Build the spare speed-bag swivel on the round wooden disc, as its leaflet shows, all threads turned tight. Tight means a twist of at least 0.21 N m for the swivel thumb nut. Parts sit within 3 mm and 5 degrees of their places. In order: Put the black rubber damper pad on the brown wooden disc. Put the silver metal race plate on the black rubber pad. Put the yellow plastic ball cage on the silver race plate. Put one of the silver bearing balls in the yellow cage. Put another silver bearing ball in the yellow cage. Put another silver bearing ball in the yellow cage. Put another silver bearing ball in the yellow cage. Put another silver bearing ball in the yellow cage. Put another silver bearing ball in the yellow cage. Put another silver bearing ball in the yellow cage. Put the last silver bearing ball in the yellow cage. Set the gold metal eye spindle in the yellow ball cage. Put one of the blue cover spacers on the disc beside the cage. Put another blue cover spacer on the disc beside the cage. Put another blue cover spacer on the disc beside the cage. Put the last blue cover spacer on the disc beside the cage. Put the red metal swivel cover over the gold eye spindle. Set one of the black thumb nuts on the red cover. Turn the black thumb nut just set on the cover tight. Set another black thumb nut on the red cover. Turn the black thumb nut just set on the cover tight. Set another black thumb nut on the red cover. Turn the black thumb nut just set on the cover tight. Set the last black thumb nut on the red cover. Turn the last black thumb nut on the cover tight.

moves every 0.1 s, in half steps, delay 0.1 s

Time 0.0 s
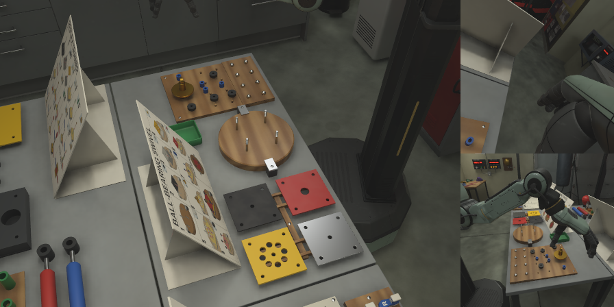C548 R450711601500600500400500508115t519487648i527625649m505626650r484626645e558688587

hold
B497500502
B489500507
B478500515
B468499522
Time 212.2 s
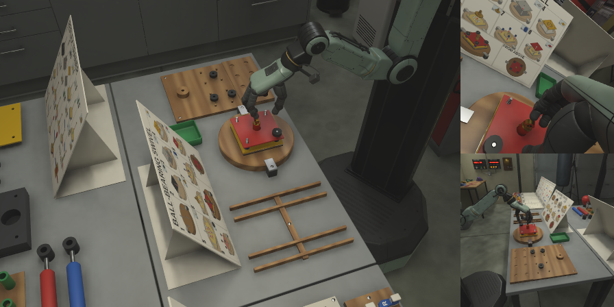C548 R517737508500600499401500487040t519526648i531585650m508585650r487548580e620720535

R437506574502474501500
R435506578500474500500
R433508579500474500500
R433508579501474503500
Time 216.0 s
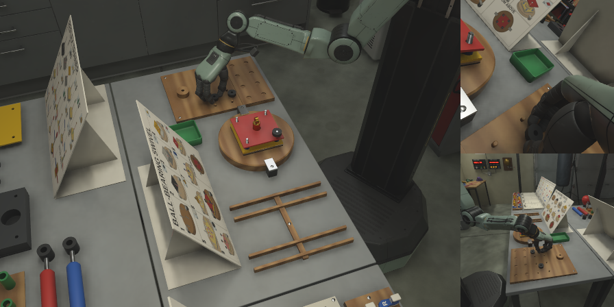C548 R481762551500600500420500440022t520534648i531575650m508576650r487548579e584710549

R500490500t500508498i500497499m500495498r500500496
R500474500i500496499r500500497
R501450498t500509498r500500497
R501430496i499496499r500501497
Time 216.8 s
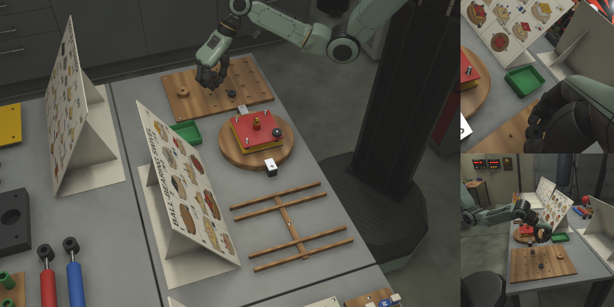C548 R483740546499600500422499437021t520535648i531575649m508576650r487550570e583710547

R539478416499484497500r500501498
R541490413498484499500r500502498
R539498412500484500500
R541502413501484498500
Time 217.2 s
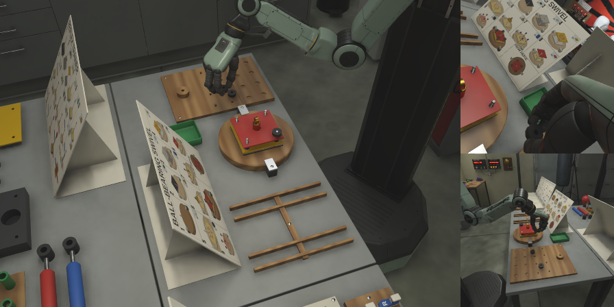C548 R491736527499600500430500428021t520535648i531575650m508576650r487551567e588713541

R537508422498486499500
R529520436498488499500
R518530460498492499500
R507532483498496499500
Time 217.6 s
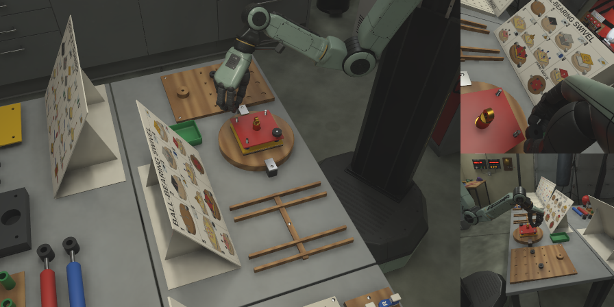C548 R499739511500600501438500422021t520535648i531575650m508576650r487552567e593715537

R501522496
hold
hold
R500500500
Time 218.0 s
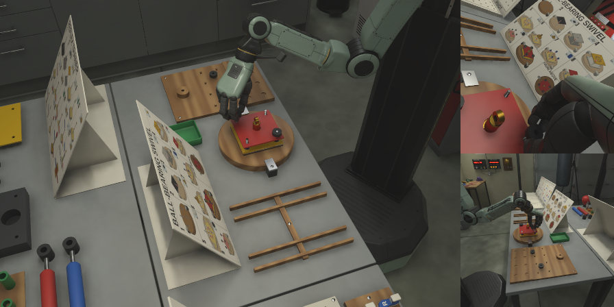C548 R499743510500600500439500421021t520535648i531575650m508576650r487552567e594715537

R500504500
R500508500
R500508500
R500508500
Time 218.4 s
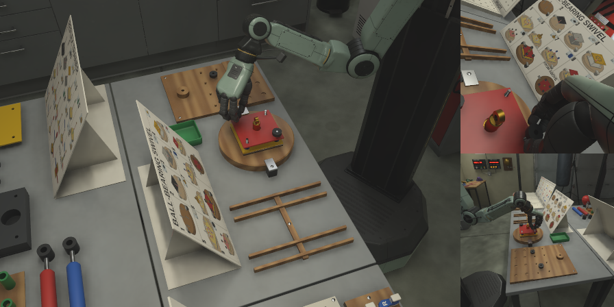C548 R499744510500600500438500421021t520535648i531575650m508576650r487552567e595715537

R500510500
R502510501t500511497m500493497
R500508500
R500508500
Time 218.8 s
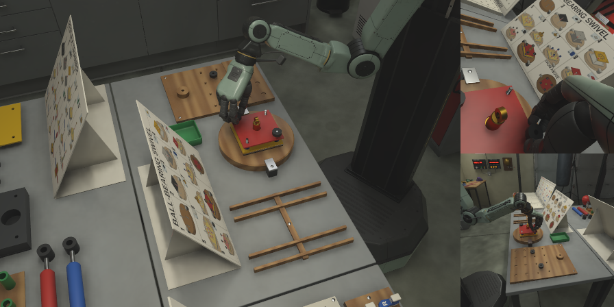C548 R499746510500600500438500421021t520535648i530575650m508576650r487552567e595716537

R500506500
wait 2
Rt500508498i500497499m500496498
Rt500502500i500499500m500499500
Rt500499500i500501500m500501500
hold
Rt500499500i500501500m500501500
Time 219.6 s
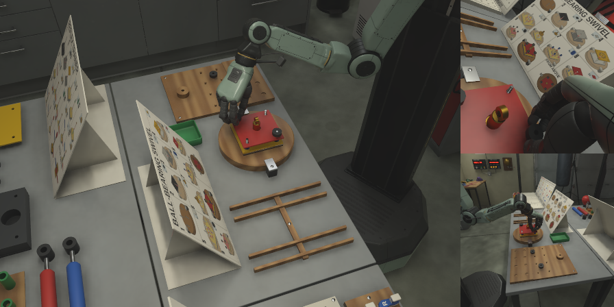C548 R499747510500600500438500421024t519534649i531576650m508577650r487552567e596716537

Rt500499500i500501500m500501500
Rt500496500i500504500m500504500
hold
Rt500498500m500503500r500499501
Ri500502500r500498506
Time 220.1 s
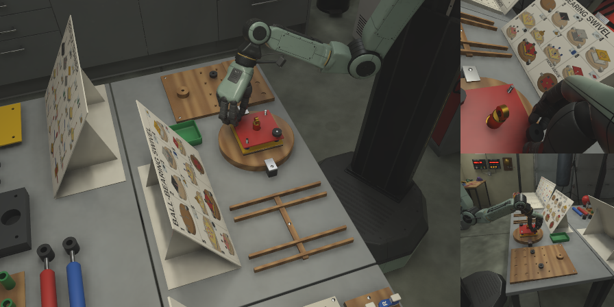C548 R499747510500600500438500421031t519530649i531579650m508581650r487552567e596716537

R509500495i500502500r500496508
R532500478r500497508
R543498478r500499506
R524500516r500500505
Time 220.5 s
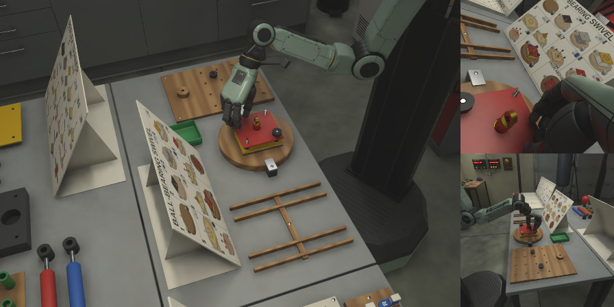C548 R505747507500600500438500421032t519530649i531581650m508582650r487548576e601717536

R490500552
R452502556
R429504543m498489497
R436504509m499487497
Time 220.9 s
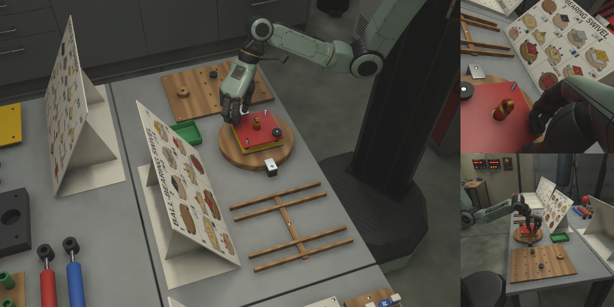C548 R497747515500600499439499421037t519530649i532589651m508584650r487548580e594715538

R466502472i498491499m500497499
R511498444i499498500m500500501
R547498439m500502501
R565498465i500501500
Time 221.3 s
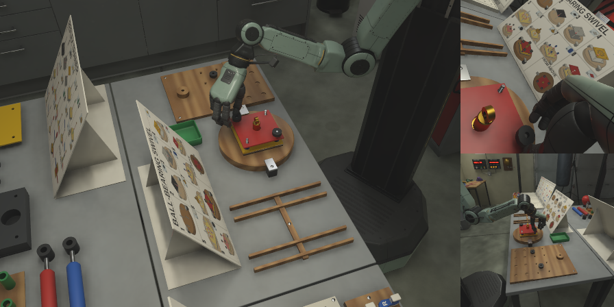C548 R497747507500600500438500421040t511522649i530581650m508581650r487548580e594715536

R563500499t509509500
R529502537t504505500
R490502558t501502500
R450502556
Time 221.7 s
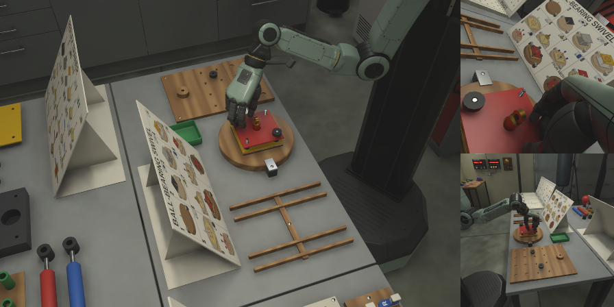C548 R505747511499600499439499421036t520531649i530582650m510592652r487548580e601717537

R429504543t499499500m498489497
R438502510m499487497
R465500473i498492499m500497499
R511498444m500501500
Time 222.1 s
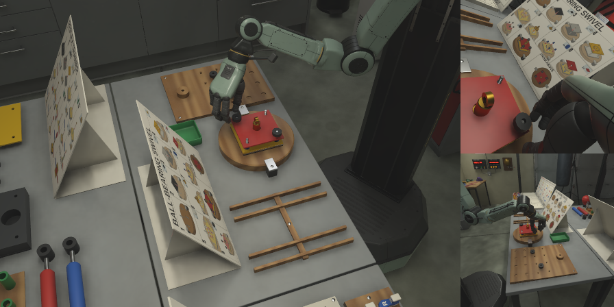C548 R493748513501600499439500421031t520530649i531582650m508579649r487548580e590714538

R547498439i500499500
R565500465
R561502498t509509499i501501500
R529502537
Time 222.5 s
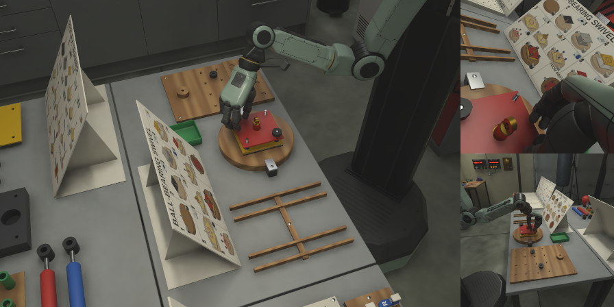C548 R505747506499600500438500421033t519529649i531581650m508582649r487548580e601717536

R490502558t501502500
R452500556t499500500
R429504543m498489498
R436502509m499487497
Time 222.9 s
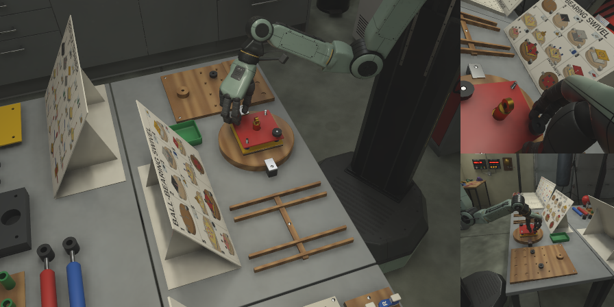C548 R497747515500600499439499421036t520531649i533589651m508584650r487548580e594715538

R466500472i497491499m500497500
R511498444i499497499
R547498441i500499500m500502501
R567500466i500501500
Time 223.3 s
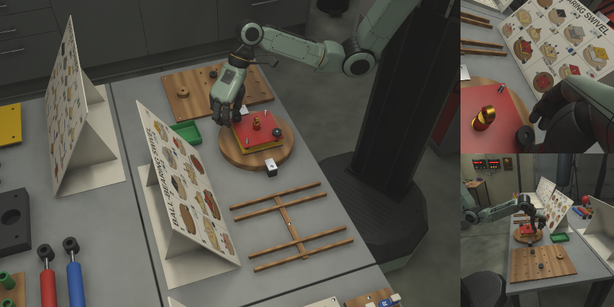C548 R497747507500600500438500421039t511523649i531580649m508581650r487548580e594715536

R563502497t510509500m500501500
R529502537t504505500
R489502560t501501500
R450502556t499500500
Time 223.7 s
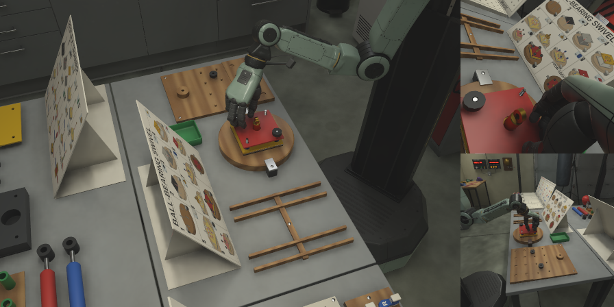C548 R505747511499600499439499421036t521531649i530581650m510592652r487548580e601717537

R430504541m498489497
R438502510m499487497
R465500473i498492499m500497499
R511498444i500498500m500500501
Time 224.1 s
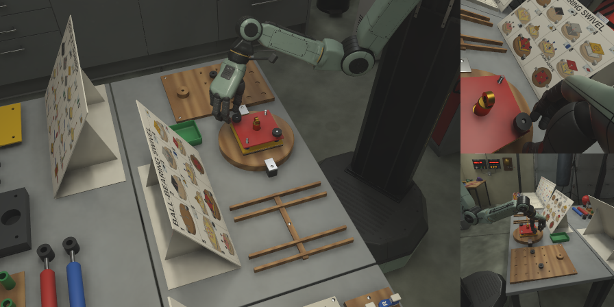C548 R493748513501600499439500421031t520531649i530582650m508579649r487548580e590714538

R547498441m500502501
R565500465
R561502498t509509500
R529502537
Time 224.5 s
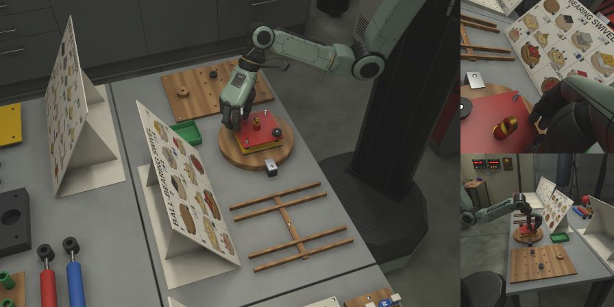C548 R505748506499600500438500421032t519530649i531581650m508581650r487548580e601717536

R490502558t501501500
R452500556
R429504543t499499500m499489497
R438504510m499487497
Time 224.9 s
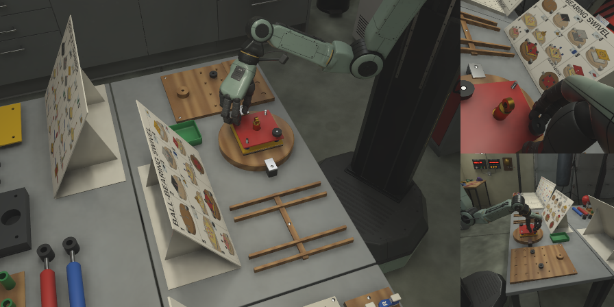C548 R497748515500600499439499421036t520531649i532588651m508583650r487548580e594715538

R465502473i498492499m500497499
R511498444m500501501
R547496439i500500499m500502501
R567498466i500501500
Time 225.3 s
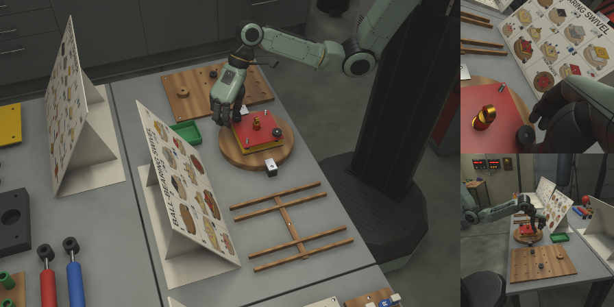C548 R497748507500600500438500421039t512522649i530581650m508581650r487548580e594715536

R565500489t509509499
R534502500
Rt501501500
hold
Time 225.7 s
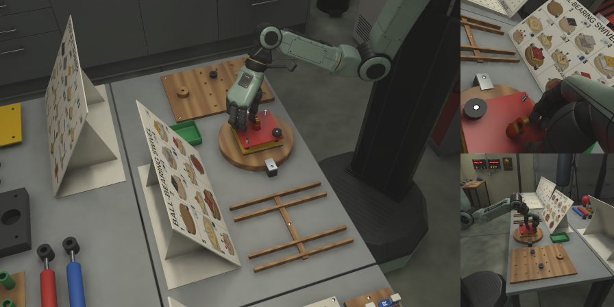C548 R506748505499600500438499421031t520531648i531582650m508581650r487548580e602718536

hold
R497498531t499500500
R487500560
R458500557
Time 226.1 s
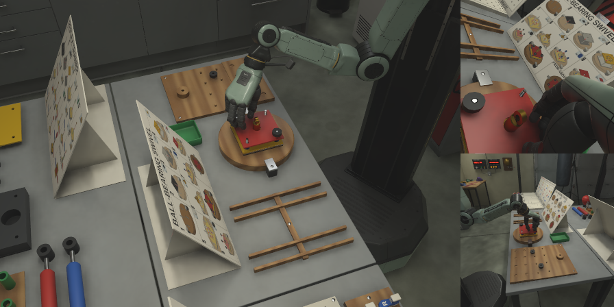C548 R505748511500600499439499421037t520531649i531582650m510591652r487548580e601717537

R432504548m498490497
R436504516m499486496
R459502478i498490499m500496499
R504498446i499496499m501500500
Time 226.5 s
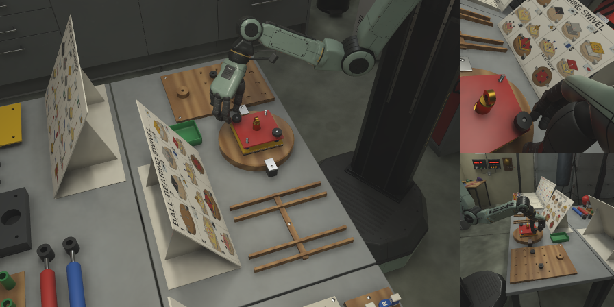C548 R493748514501600499439500421031t519531649i531582650m508580649r487548580e590714538

R542498437i500499500m500502501
R563500460i500501500
R568500490t509508499
R536500529t505507499
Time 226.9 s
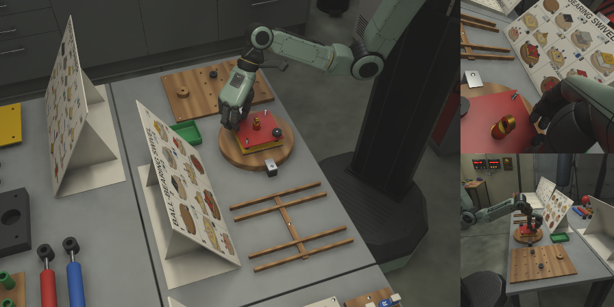C548 R504748506500600500438500421033t519529649i530581650m508581650r487548580e601717536

R497502557t501502500
R460502558
R434504547m499490498
R436504516t500499500m499486496
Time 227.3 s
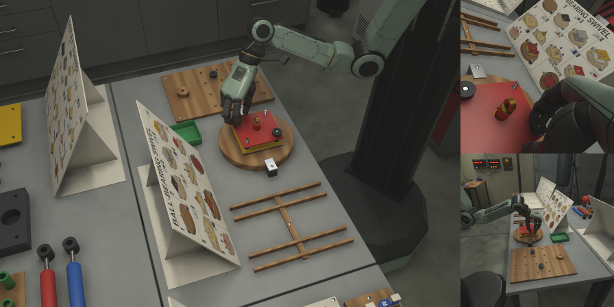C548 R498748515500600499439499421037t520531649i532590651m508584651r487548580e595715538

R457502479i498491499m500496499
R501500447m500501500
R542498437i500499500m500502501
R565498459
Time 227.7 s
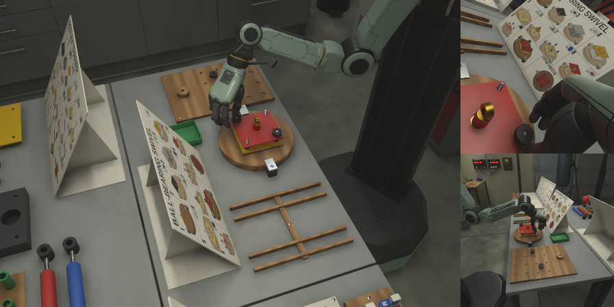C548 R496748508500600500438500421039t512523649i530581650m508581650r487548580e594715536

R568500490t508509500i500501500
R538502530t504507500
R499502558t501502500
R458502557
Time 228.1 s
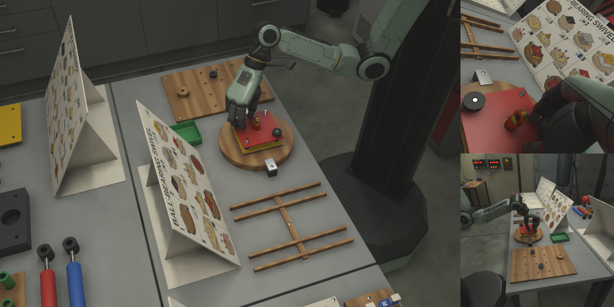C548 R505748510499600499439499421035t520531649i530582650m510590652r487548580e601717537

R430504548t499499500m498491498
R435504517m498486497
R459502479i498491499m500496499
R501500447m500499500
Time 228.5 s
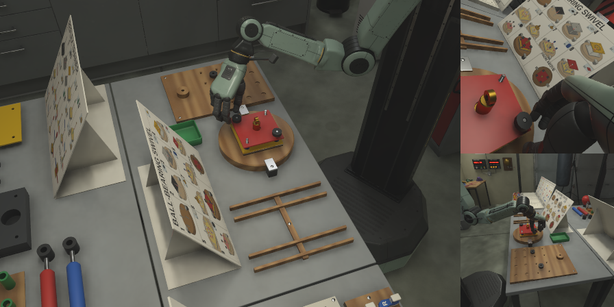C548 R493749514501600499439500421031t519531649i531582650m508580649r487548580e590714538

R542498437i500499500m500502501
R565498461i500501500m500502500
R568500490t510508500
R539502528t508508499
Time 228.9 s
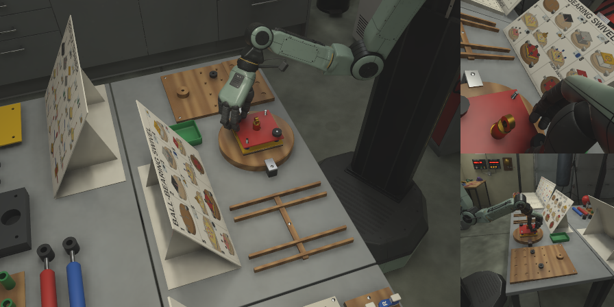C548 R504748506500600500438500421033t518529649i530581650m508582650r487548580e601717536

R500502556t505504499
R458502559t502502499
R429504550t499499500m498490498
R433504517t497498500m497485497
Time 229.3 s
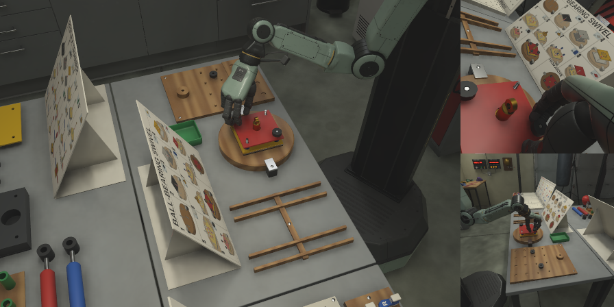C548 R499748514500600499440499420035t522533648i534589651m508585650r487548580e595715538

R450502485i496491498m499495499
R500500451i499496499m500500501
R542498437i500499500m501502501
R565498459
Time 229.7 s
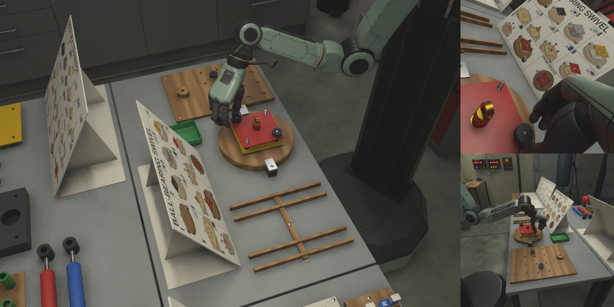C548 R496748508500600500438500421037t510525648i530581650m508581650r487548580e594715536

R571500489t510506501
R539500528t508505500m500499500
R498502555t502502500m500500499
R458502557
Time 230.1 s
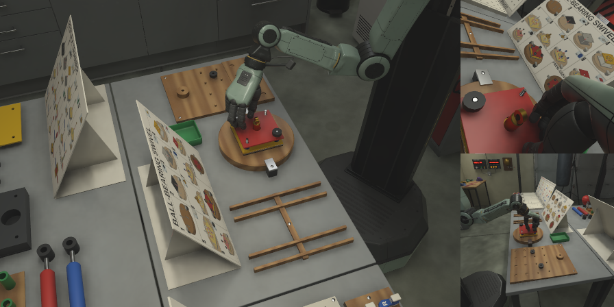C548 R505748510500600499439499421035t521530649i530581650m511588651r487548580e601717537

R429504550t499500500i500501500m498493498
R431504518501498498500m497487498
R448502484503492499500i497493499m499493499
R500498451502488501500m499499500
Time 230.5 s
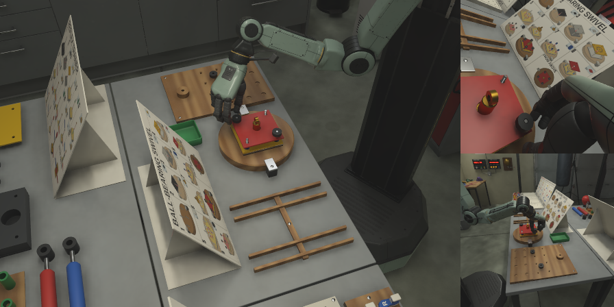C548 R493749514501600499442500418032t520530649i531583650m508580649r487548580e589713538

R542496441499486502500m500501500
R541498477499484502500
R519500516500486500500t507507500
R504502523498492499500t508509500
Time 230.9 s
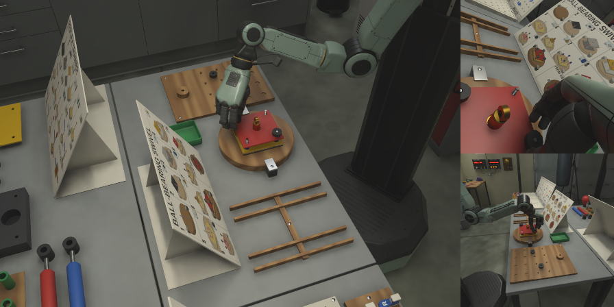C548 R499748509500600500452500412034t518528649i531582650m508581649r487548580e592714537

Rt504506500
hold
hold
Rt500502500i500498500m500499501
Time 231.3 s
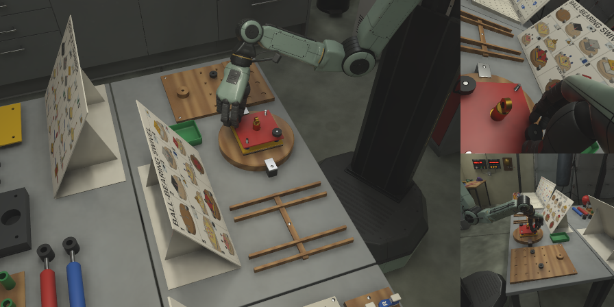C548 R499748510500600499453499412030t521532649i531582650m508581649r487548580e591714537

Rt499500500i500494500m500496501
Rm500495500
Ri500494500m500494500
Ri500494500m500494500
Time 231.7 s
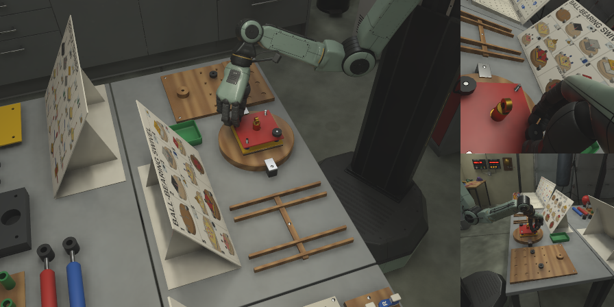C548 R499748510500600499453499412025t521532649i531576650m508576650r487548580e591714537

Ri500494500m500494500
Rt499506499i500497499m500498499
Rt500517495i499494497m499494496r500501497
Rt502528491i498489495m499490494r500500496
Rt502529490i498487495m499488494
